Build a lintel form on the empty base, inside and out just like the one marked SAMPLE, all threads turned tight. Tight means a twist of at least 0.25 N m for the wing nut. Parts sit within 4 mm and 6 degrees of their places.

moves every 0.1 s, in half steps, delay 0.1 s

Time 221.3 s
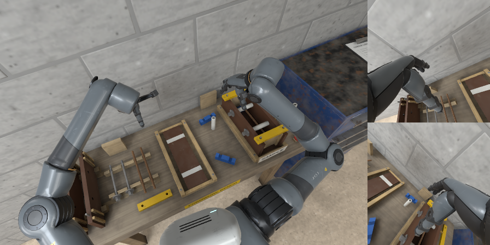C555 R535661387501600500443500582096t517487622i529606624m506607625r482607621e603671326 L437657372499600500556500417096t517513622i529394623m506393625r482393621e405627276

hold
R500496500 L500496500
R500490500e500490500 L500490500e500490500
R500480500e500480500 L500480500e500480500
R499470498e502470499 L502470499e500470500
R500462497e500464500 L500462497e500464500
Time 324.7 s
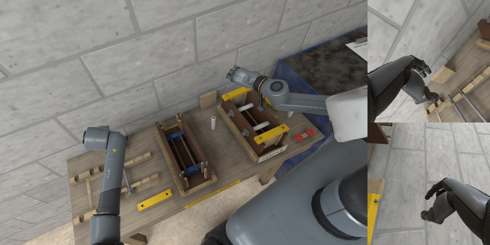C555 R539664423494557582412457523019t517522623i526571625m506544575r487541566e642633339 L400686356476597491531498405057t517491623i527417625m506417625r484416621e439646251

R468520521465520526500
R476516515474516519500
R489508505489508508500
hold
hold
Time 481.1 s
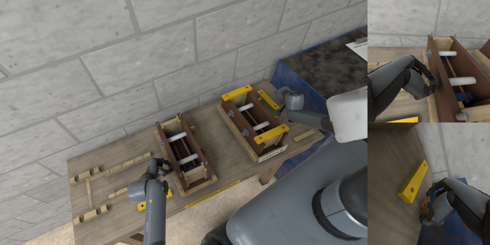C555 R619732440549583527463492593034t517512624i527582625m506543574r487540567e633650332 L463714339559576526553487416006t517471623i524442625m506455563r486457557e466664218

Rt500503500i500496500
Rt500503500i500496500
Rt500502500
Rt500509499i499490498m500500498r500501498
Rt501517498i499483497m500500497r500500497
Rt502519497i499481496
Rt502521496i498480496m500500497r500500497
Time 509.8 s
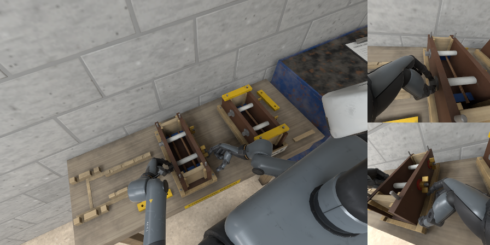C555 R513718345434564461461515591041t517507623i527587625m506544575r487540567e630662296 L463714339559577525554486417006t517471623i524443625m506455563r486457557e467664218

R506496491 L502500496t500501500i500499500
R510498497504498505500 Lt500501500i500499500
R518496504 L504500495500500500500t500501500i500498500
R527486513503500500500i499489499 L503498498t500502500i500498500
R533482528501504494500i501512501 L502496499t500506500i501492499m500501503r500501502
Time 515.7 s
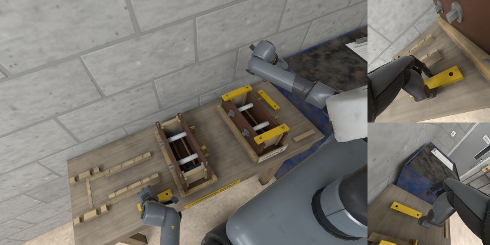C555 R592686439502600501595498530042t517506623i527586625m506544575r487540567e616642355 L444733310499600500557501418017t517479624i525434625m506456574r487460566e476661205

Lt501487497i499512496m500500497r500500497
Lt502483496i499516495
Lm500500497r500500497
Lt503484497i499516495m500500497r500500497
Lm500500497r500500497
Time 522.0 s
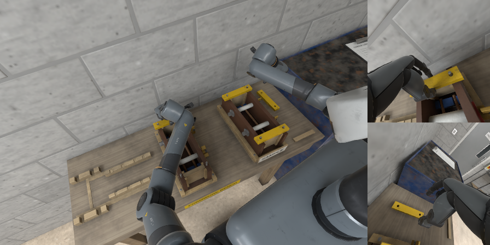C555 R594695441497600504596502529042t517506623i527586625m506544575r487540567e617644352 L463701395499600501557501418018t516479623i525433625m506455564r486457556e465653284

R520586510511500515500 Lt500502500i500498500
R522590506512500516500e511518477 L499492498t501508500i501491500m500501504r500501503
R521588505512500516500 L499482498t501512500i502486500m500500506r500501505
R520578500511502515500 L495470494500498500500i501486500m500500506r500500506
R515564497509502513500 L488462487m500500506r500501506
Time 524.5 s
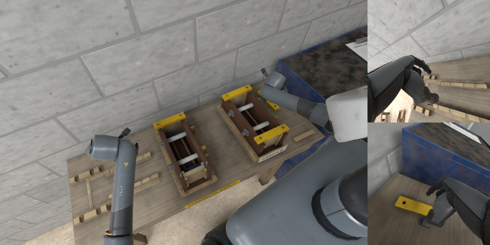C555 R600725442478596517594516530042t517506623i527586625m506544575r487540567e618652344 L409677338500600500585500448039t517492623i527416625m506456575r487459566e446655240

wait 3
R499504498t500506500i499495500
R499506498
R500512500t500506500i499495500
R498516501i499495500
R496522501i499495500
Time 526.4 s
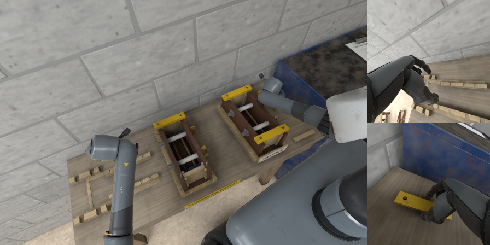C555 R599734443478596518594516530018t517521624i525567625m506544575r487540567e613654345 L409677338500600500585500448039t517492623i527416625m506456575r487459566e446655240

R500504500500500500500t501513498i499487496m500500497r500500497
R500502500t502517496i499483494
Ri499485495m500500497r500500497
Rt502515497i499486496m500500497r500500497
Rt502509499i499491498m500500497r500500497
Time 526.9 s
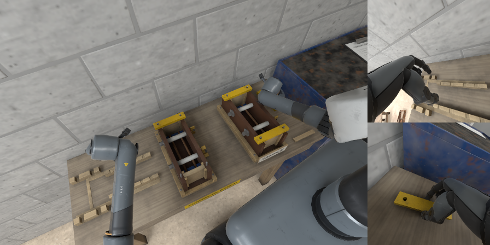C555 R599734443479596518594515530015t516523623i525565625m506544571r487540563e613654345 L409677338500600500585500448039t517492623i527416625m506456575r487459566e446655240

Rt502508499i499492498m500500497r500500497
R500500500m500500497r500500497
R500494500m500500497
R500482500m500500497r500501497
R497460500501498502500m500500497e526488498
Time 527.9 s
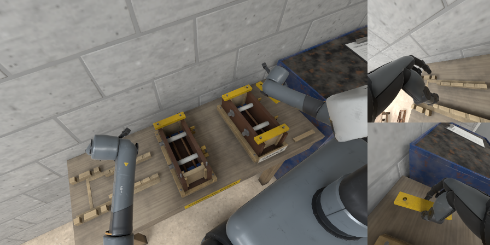C555 R594711442469593518589522540016t516522623i525565625m506545564r486542557e625649341 L409677338500600500585500448039t517492623i527416625m506456575r487459566e446655240

R447412489507472517500t503516496i499485495
R438418483509470518500t503517496i499483494e533484488
R432426475507470517500e528486487
R426432467508470514500e521492487
R424442461511470512500e515496487
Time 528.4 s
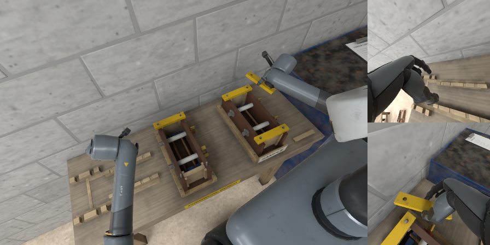C555 R574688435450585514568530567015t516523623i525565625m506545564r486543556e633646338 L409677338500600500585500448039t517492623i527416625m506456575r487459566e446655240

R422450455512470509500e512498486
R420454449510472507500e507500490
R420464442509472506500t503512498i499488496e506502491
R422472438508472504500t503510498i499489497e502504493
R421476434508472501500t503512498i499488496e499506496
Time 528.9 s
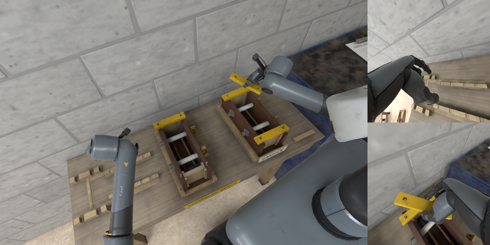C555 R554677422443582508549526583016t516523623i525565625m506545564r486543556e636646335 L409677338500600500585500448039t517492623i527416625m506456575r487459566e446655240

R423480430507474500500t503510498i499489497e496506498
R427486427507476500500t502508499i499492498e493508498
R429490423508476497500e490508500
R429494421506474495500e486510505
R431498419505474494500e482512509
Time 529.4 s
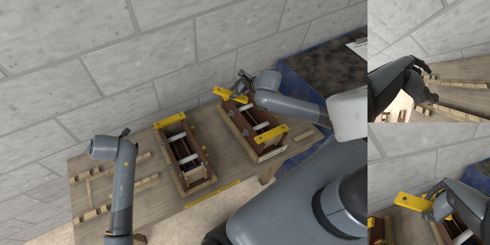C555 R534674401444583501528518594016t517522624i525566625m506545564r486543556e633648335 L409677338500600500585500448039t517492623i527416625m506456575r487459566e446655240

R432502418505476494500t502509498i499491497e477514509
R434504417504478492500t502508499i499492498e473514510
R437508415503478490500t502509498i499491497e467516512
R440510412503476490500t502508499i499492498e462518513
R442514411502476489500t502510498i499490497e458520514
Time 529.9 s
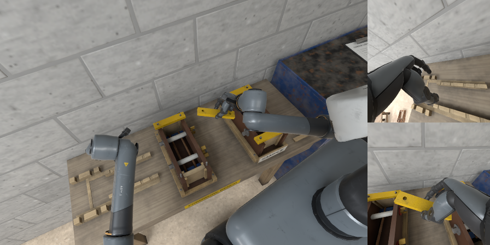C555 R516675377452587493508512599016t517522624i525565625m506545564r486543556e625653338 L409677338500600500585500448039t517492623i527416625m506456575r487459566e446655240

R442516411501478487500t502512498i499488497e451520514
R445518411501478487500t502510498i499490497e444520511
R448522412498476487500t502512498i499488497e442520508
R449524411497476485500t502513497i499487496e438520506
R451528410497478482500t502515497i499485495e434518504
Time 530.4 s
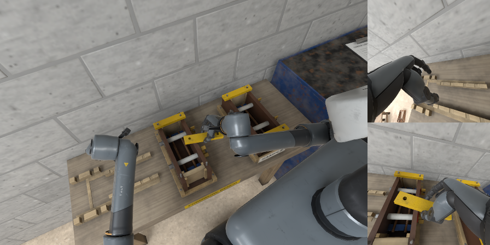C555 R502681352466593484488512598016t517522623i525565625m506545564r486543556e609658341 L409677338500600500585500448039t517492623i527416625m506456575r487459566e446655240

R454532414497478482500t503517496i499484494e433518500
R462532424497480485500t503517496i499483494e444516494
R469530438497486490500t503515497i499486495e457512492
R479524458498492494500t503516497i499484495
R491516477498496497500t503515497i499486496
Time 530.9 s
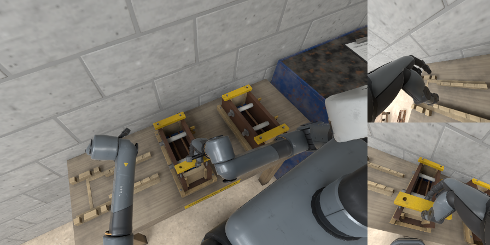C555 R492690332481596479475516595016t516523623i525565625m506545564r486543556e594662340 L409677338500600500585500448039t517492623i527416625m506456575r487459566e446655240

R497508490t503513497i499487496
R499504496t502507499i499492498
hold
hold
hold
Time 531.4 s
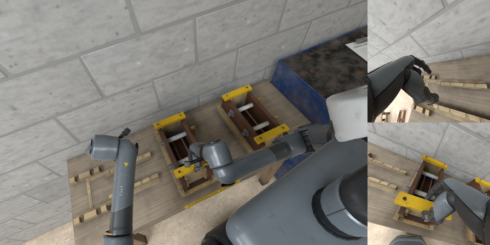C555 R492691332481596478474517595016t517522624i525565625m506545564r486543556e594663339 L409677338500600500585500448039t517492623i527416625m506456575r487459566e446655240

hold
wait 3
R500502497501500502500
R502506496504500505500
R502510496505500506500
R503510498504500505500
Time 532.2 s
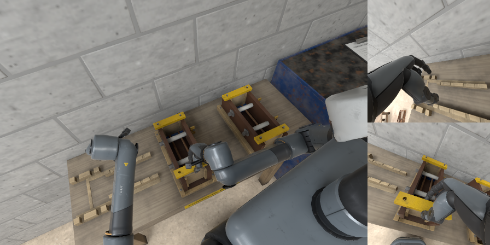C555 R492692331479596480474514595017t517522624i525565625m506545564r486543556e595663338 L409677338500600500585500448039t517492623i527416625m506456575r487459566e446655240

R503512498502500503500
R500512500
R500512500
R500510500
R500510500
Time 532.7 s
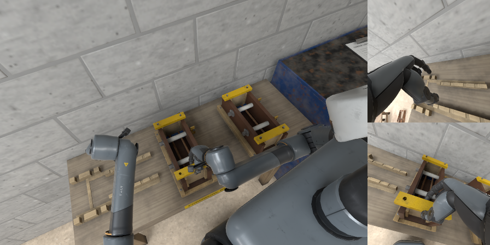C555 R492695331477596481473513596017t517522624i525565625m506545564r486543556e597663338 L409677338500600500585500448039t517492623i527416625m506456575r487459566e446655240

R500510500
R500510500
R500512500
R500512500
R502512499
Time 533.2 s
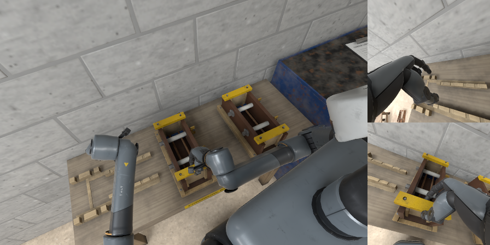C555 R492698331477596481474513596016t517522624i525565625m506545564r486543556e597663337 L409677338500600500585500448039t517492623i527416625m506456575r487459566e446655240

R502510499
R500508500
R500506500
R500504500
Rt502509498i499491497
Rt502511498i499489497
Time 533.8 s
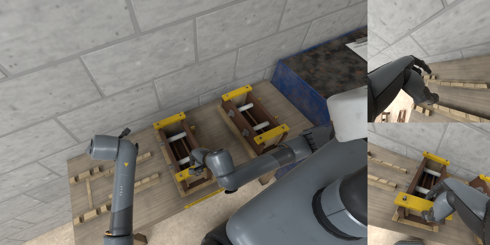C555 R492700331477595481474513596016t517522623i525565625m506545564r486543556e598663337 L409677338500600500585500448039t517492623i527416625m506456575r487459566e446655240

Rt503513497i499488496
Rt501507499i499493498
R500504500t500501500i500499500
Rt500499500i500501500
R500504500t500498500i500502500
Rt500498500i500502500
Rt500497500i500503500
R500496500t500493500i501510500m500499504r500499503e498496507
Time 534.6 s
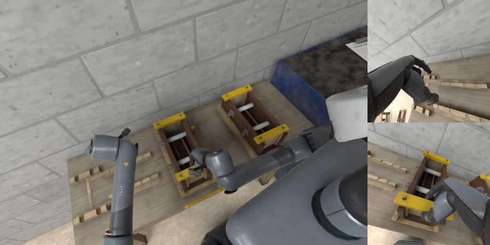C555 R492701331477596481474513596020t517519624i525567625m506545564r486543556e598663337 L409677338500600500585500448039t517492623i527416625m506456575r487459566e446655240

R503488500t500489500i501514500m500500506r500498506e497496510
R504480505t500486500i501517500m500500506r500497507
R503474510t500491500m500500506r500499506
R504466522t500496500m500500505r500500505
R508462538m500499504
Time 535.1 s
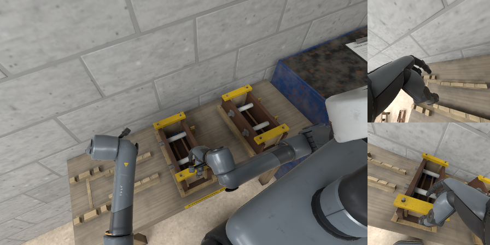C555 R493696333477596481473513596043t516505624i527586625m506544571r487540564e598662339 L409677338500600500585500448039t517492623i527416625m506456575r487459566e446655240

R513464558
R518472576497500500500m500500501
R522478588e535468531
R529482593
R535486591
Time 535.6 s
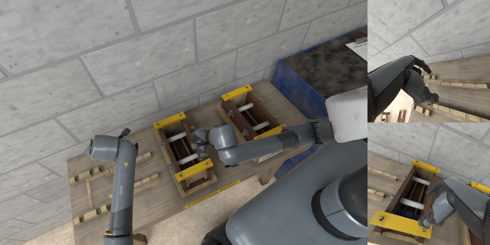C555 R498688355478595480473514595044t516505624i527587625m506544574r487540566e606655346 L409677338500600500585500448039t517492623i527416625m506456575r487459566e446654240

R542490588
R544492580
R541494566503500500500e541470512
R534498550
R523498531
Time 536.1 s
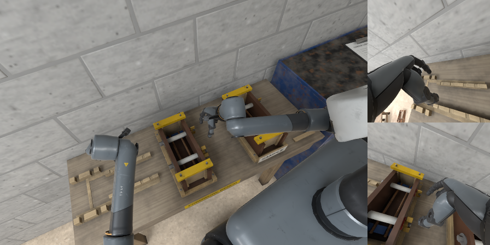C555 R509686373478595480473513595044t516505624i527587625m506544575r487540566e617647349 L409677338500600500585500448039t517492623i527416625m506456575r487459566e446655240

R513498518
R506500508
R502500503
hold
hold
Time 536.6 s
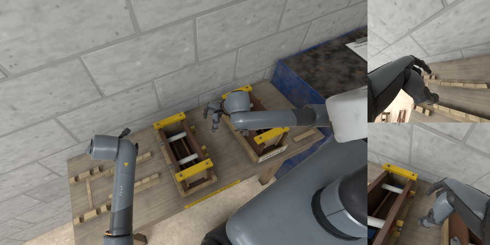C555 R511686377478596481473513595044t516505624i527587625m506544575r487540566e619646349 L409677338500600500585500448039t517492623i527416625m506456575r487459566e446655240

hold
hold
hold
hold
hold
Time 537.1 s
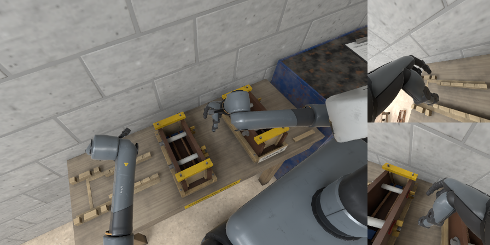C555 R511686377478596481473513595044t516505624i527587625m506544575r487540566e619646349 L409677338500600500585500448039t517492623i527416625m506456575r487459566e446655240

hold
hold
hold
hold
hold
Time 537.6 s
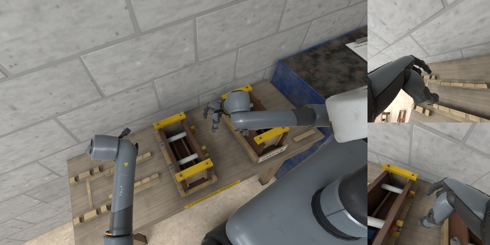C555 R511686377478596481473513595044t516505624i527587625m506544575r487540566e619646349 L409677338500600500585500448039t517492623i527416625m506456575r487459566e446655240

done
